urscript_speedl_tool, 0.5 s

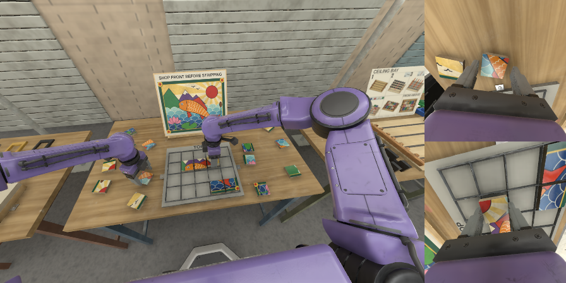R 3 555 381, 0 100 0, 14 0 -99, 55. L -307 572 306, 0 100 0, 25 0 97, 70. Base. Camera 604, 0 75 66, 100 0 0

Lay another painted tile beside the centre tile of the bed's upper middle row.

speedl(in_tool([0.000, 0.004, 0.032, 0.00, 0.00, 0.00]), a=5) # right
rq_move(130) # right
speedl(in_tool([-0.003, -0.007, 0.023, 0.00, 0.00, 0.02]), a=5) # left
rq_move(65) # left
set_base([0.000, 0.000, 0.000])
